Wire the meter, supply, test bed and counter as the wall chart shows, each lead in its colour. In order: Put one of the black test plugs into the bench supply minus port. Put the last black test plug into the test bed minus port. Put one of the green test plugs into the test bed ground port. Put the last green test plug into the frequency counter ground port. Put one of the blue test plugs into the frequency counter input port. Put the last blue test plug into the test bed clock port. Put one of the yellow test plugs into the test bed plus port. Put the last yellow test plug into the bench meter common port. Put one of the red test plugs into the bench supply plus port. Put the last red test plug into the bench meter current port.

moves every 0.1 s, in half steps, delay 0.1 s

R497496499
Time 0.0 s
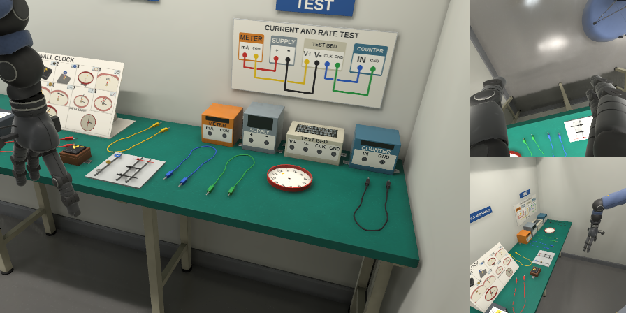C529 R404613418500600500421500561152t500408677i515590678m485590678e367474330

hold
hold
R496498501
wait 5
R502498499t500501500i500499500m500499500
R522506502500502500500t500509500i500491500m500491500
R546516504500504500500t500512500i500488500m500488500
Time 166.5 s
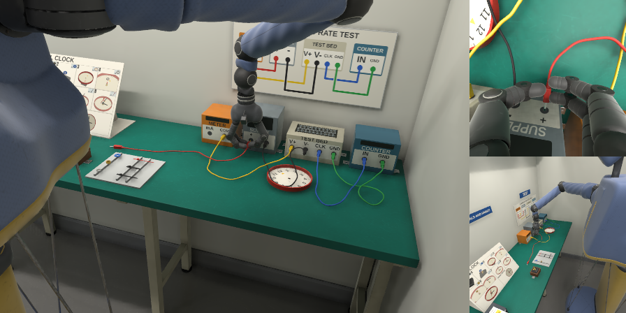C529 R517654557508600504403507522003t500486659i515510659m485513660e558517471

R499496503
R502498510
R501498513
R500498511
R502498510
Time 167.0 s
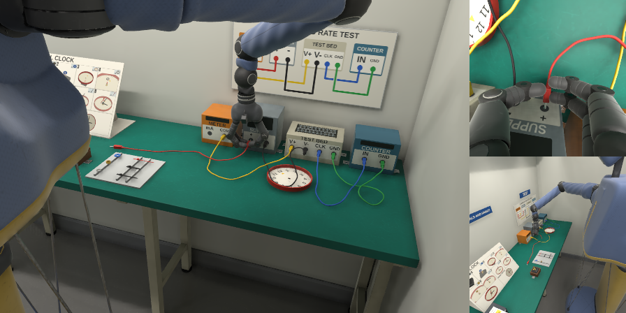C529 R518654558508600503403507522003t500485659i515510659m485513660e558517472

R504498511
R501496508
hold
R499496503
hold
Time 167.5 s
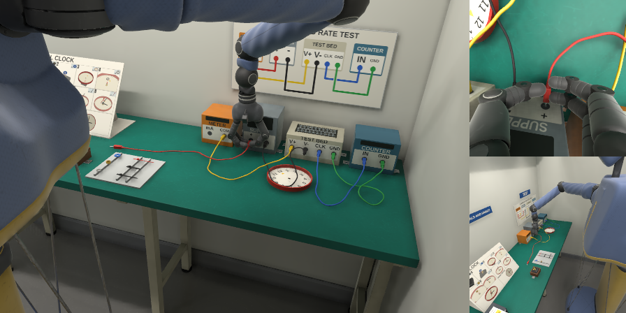C529 R518654560508600503403507522003t500485659i515510659m485513660e557517473

R499496503
R502494510
R503494518
R505494524
R506494528e487498522
R508496533
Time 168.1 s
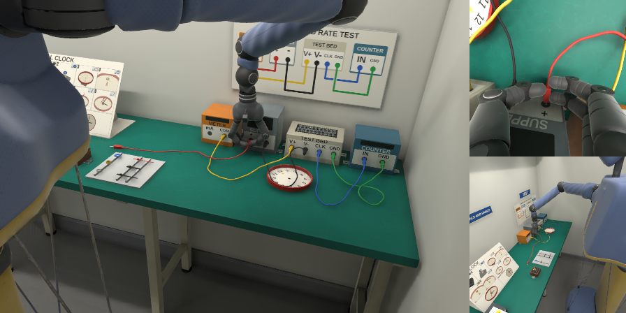C529 R519654561508600503403508522003t500486659i515511658m485513660e556517475

R507498529
R508498527
R507498523
R504498511
R500498500
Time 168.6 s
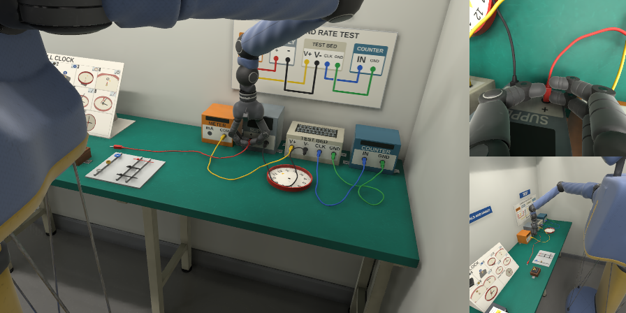C529 R519654563508600503403508522004t500486659i515511658m485513660e555517476

R499498498
hold
hold
R497498499
R496498495
hold
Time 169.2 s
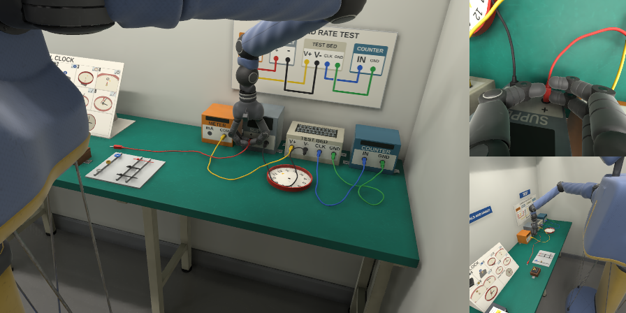C529 R519654563508600504403507522004t500485659i515511658m485513660e556517475

R497498493
hold
hold
R502498512
R506498528
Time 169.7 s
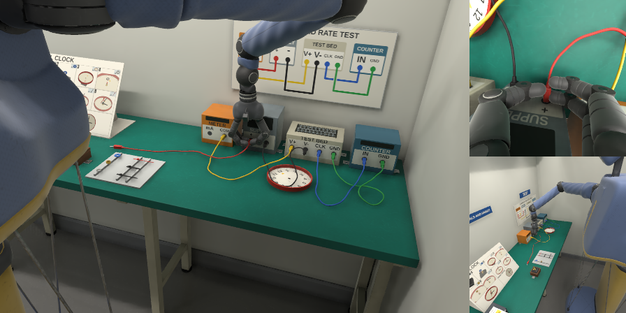C529 R519654562508600503403507522004t500486659i515511658m485513660e556517475

R507498529
R507498525
R504498509
R500498496
R500498494
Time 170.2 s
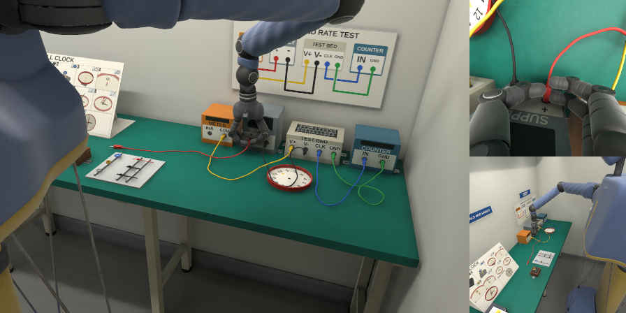C529 R519654563508600504403507522004t500485659i515511658m485513660e556517475

R499498496
hold
hold
R497494497
hold
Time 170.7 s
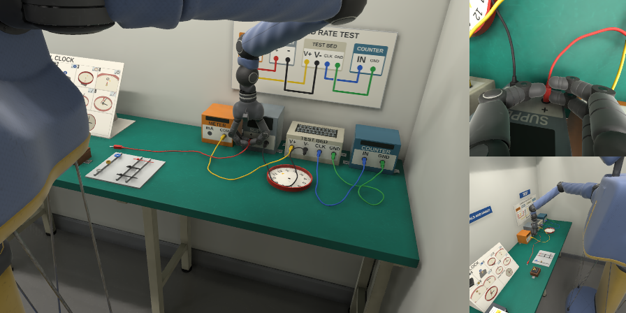C529 R519654562508600504403507522004t500485659i515511658m485513660e556517475

hold
hold
R499496496t500519487i500486493m500482490
R499498496t500511492i500493497m500490494
Rt500499498i500504501m500501498
Rt500493500i500509502m500507499
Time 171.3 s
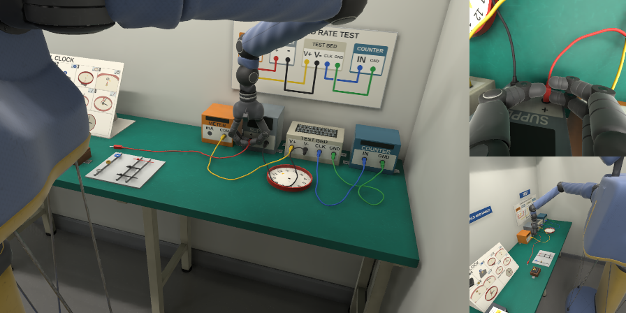C529 R519654562508600503403507522005t500485658i515511658m485513661e556517475

R499498498t500492500i500510502m500508499
Rt500493501i500508502m500507500
Rt500498501i500503501m500503501
hold
Rm500499500
hold
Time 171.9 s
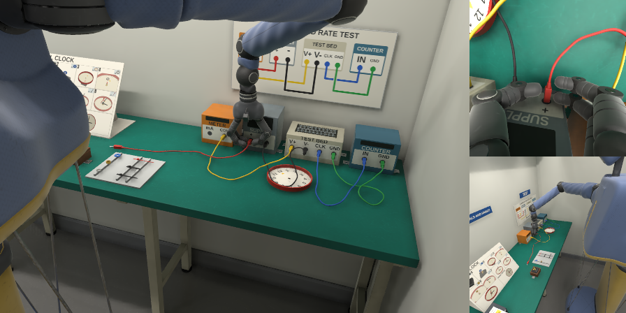C529 R519654562508600503403508522020t500478659i515521660m485521660e556517475

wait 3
Rt500499500
hold
hold
R496490495t500495500i500503500m500503500
R493472488
R488454475
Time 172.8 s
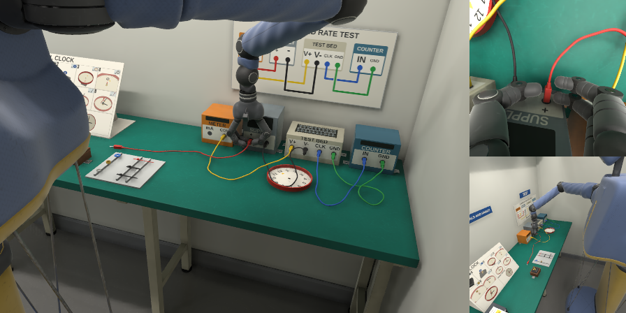C529 R519653562509600503403508522023t500476659i515522660m485522660e557516473

R479440457500498500500t500499500
R457438448500490500500t500501500
R421442462499476503500
R392456481499464503500e484480530
R377468502498456501500e467480560
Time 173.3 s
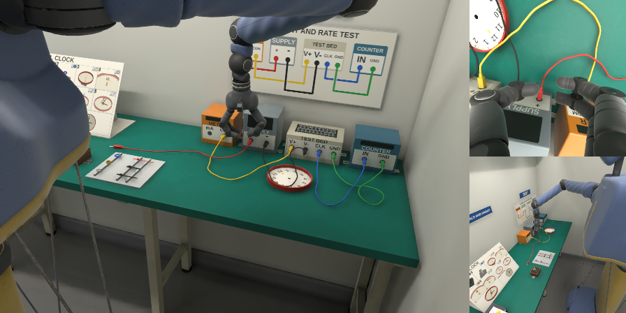C529 R510640553508600505401507514026t500475659i515523660m485523660e560512468

R370476513499452503500e461486566
R368482514497450503500e453494574
R372486513497452503500e453496572
R368484514499450503500
R368492514499450503500
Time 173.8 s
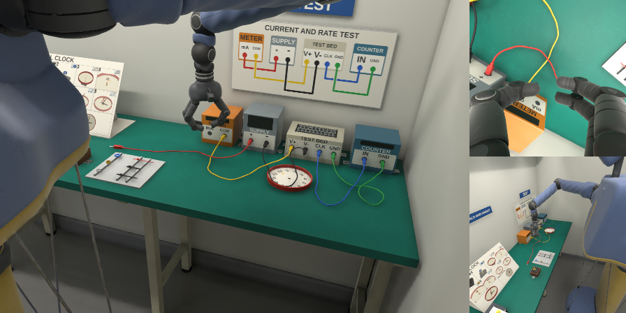C529 R477634556504600506404506471026t500475659i515523660m485523660e549507486

R368498514499452503500e437506576
R369500516497452503500e431506576
R371504515497452503500e426506575
R371508515499452503500e421510573
R371512515499452503500e415510573
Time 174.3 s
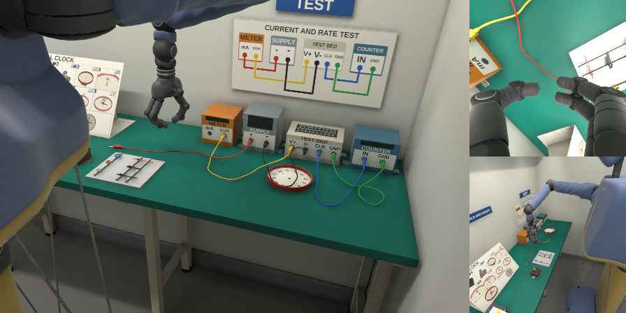C529 R443635560500600505426503432026t500475659i515523660m485523660e530508508

R373528510499452503500e411524569
R384524515499454503500e414520561
R396534508499458503500e419526552
R412526510501466502500
R426524507501472502500
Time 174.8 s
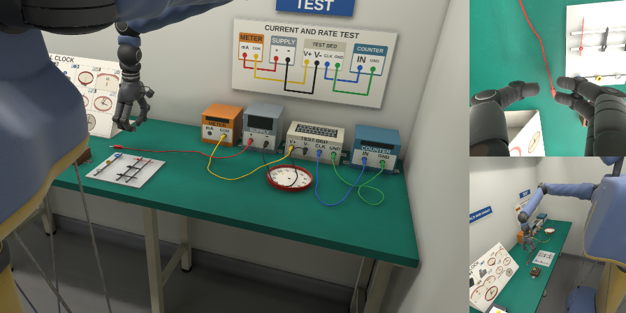C529 R412641564497600502461501408026t500475659i515523660m485523660e506512526

R442520505500476500500
R456512504500482500500
R477504500
R493500498
hold
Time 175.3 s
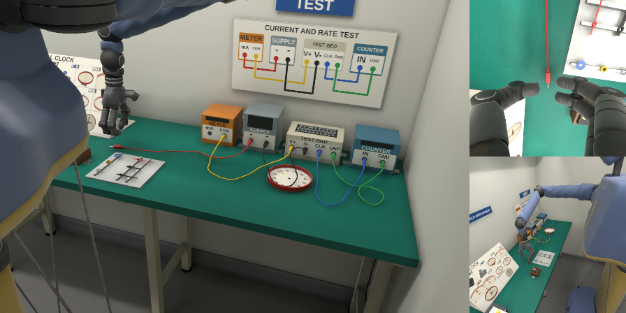C529 R398646566496600501478500402026t500475659i515523660m485523660e494515532

hold
hold
R499514498496500501500t500502500i500498500m500498500
R501530497493500503500t500503499i500498499m500498499
R503546497488502502500t500502500i500498500m500498500
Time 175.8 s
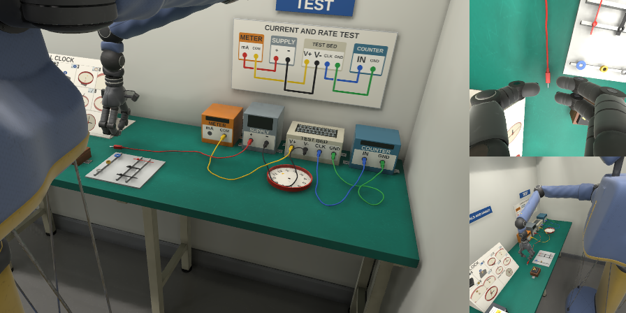C529 R398648565495600499478498402024t500476659i515523660m485523660e494518532

R504550499488502502500t500503499i500497499m500498499
R503550497490502502500t500499500i500500501m500500501
R500542496494500502500t500502499i500498499m500498499e494530500
R499532496498500501500t500499500i500501500m500500501e494524500
R497522497e496518500
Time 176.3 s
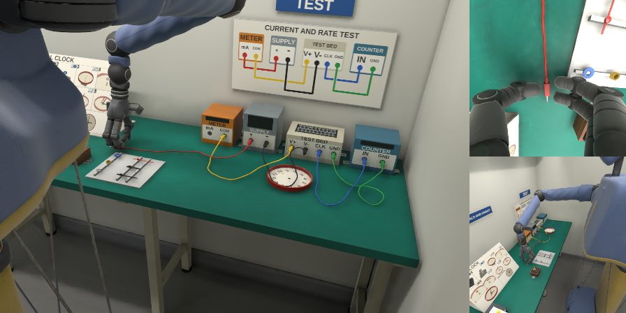C529 R400660565493599491477490403021t500478658i515521660m485521660e492525532

R497512499t500499501e494508502
Re498504501
hold
Rt500503501i500496500m500495499
Rt500504501m500495500
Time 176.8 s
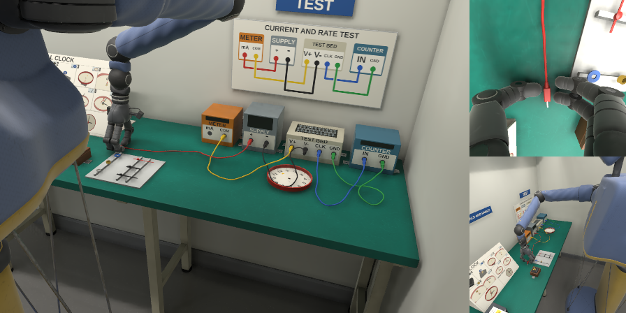C529 R399663565493599491477490403021t500478658i515521660m485521660e492527532

Rt500504501i500495501m500495500
Rt500503500i500495500m500495500
Rt500503500i500495500m500495500
Ri500495500m500495500
Rt500498501i500495500m500501500
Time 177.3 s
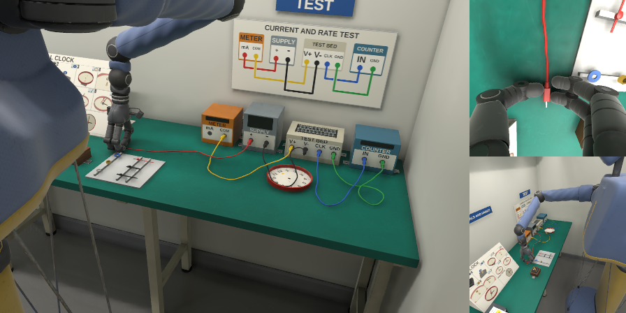C529 R399663565493599491477490403010t500482658i515515660m485515660e492527532

Rt500498500i500495500m500501499
Ri500495500
Rt500504498i500498498m500495498
Rt500512495i500493495m500489495
Rt500519490i500487491m500483492
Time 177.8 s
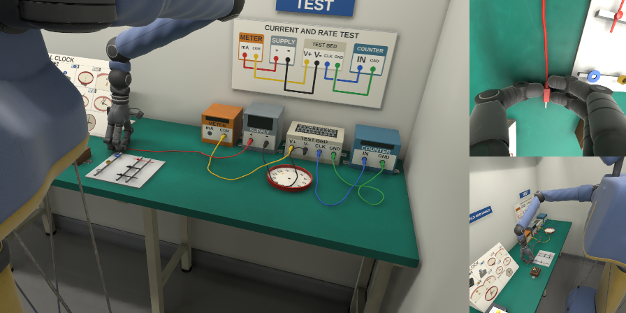C529 R399663565493599491477490403006t500482657i515509660m485514660e492527532

Rt500520488i500485490m500483490
Ri500485491m500483491
Rt500520488i500485491m500483491
R497498499
Rm500482491
hold
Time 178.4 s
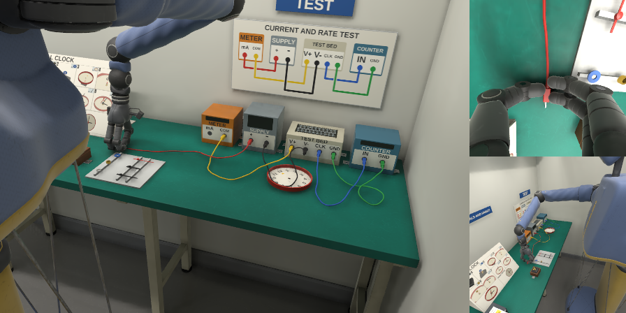C529 R400663565493599491477490403003t500485658i515509659m485512660e492527532

hold
hold
R499478498500502500500
R503454501500504500500
R516432507502518499500t500520487i500484491
R530422510504532499500
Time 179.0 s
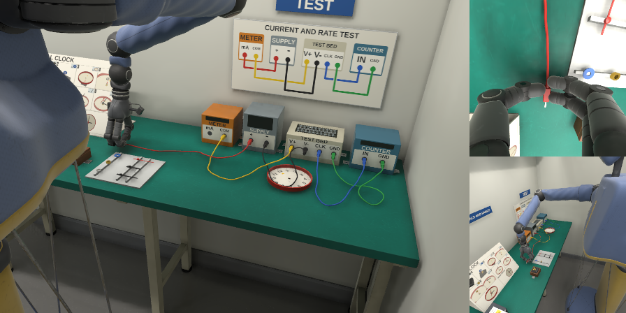C529 R401655566493599492472490404003t500485658i515508659m485512660e495523531

R550416513504546499500
R563414512504556499500e570458465
R573424506505560496500
R581432499505560496500
R590450485504560494500
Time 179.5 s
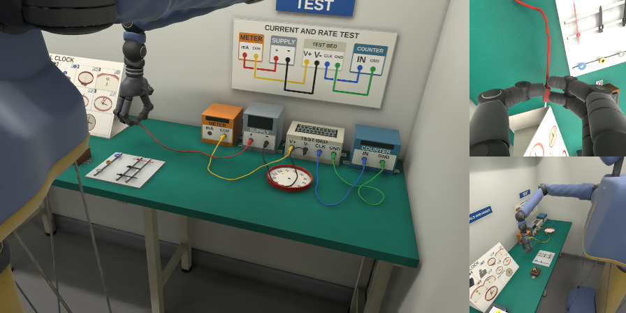C529 R416637568492600500434495425003t500485658i515508659m485512660e510514523

R596464476504560494500e578482442
R599478468502560495500
R600488464502560493500
R599498462502560493500
R598508465502560493500
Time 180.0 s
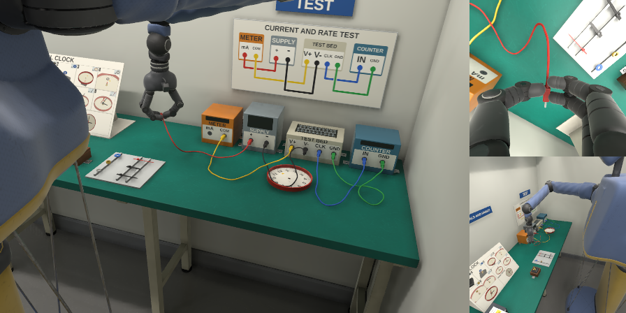C529 R445630560499600507403501476003t500485658i515508660m485512660e534510504

R591528469499560492500e543514456
R579548476499558492500e525522471
R565566492499550492500e518536480
R558572501500538494500e511544485
R550564509500524496500e511540485
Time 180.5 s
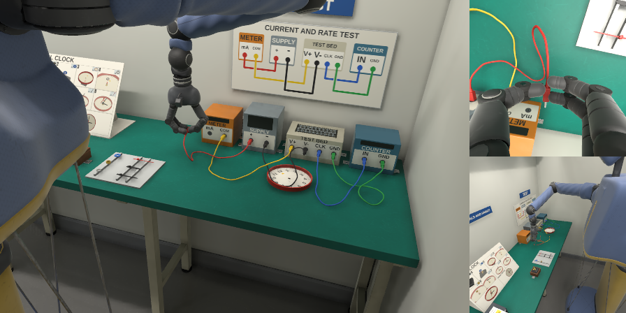C529 R466644556507600504403506524003t500485658i515508660m485512660e541517496

R543552511501512497500e511532485
R531538514e505522492
R520528514
R507516508
R501504502
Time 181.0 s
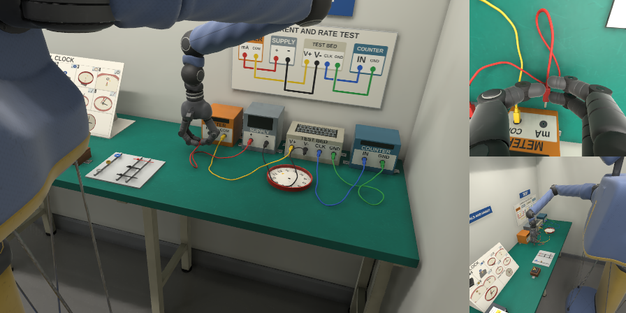C529 R474654559508600504404507529003t500485658i515508660m485512660e542523495

hold
hold
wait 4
R496496500
hold
hold
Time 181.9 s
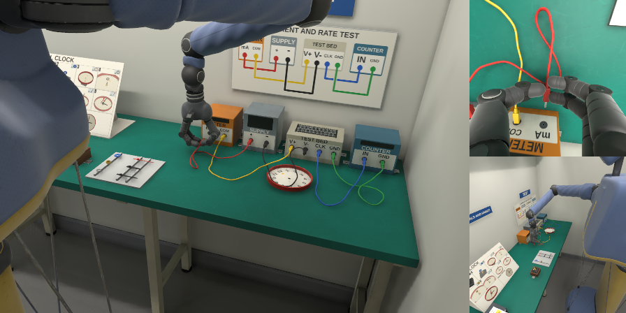C529 R474654560509600504404507529003t500485658i515508660m485512660e542523495

hold
R505494518498498501500
R511492539
R513492544498498501500
R511496539
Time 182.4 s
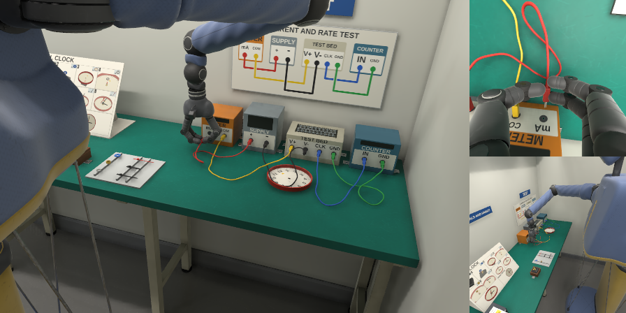C529 R476653566508600503404507527003t500485658i515508660m485512660e540522497

R508496533
R506496526
R504498522e488500513
R505500519e488500513
R501498513
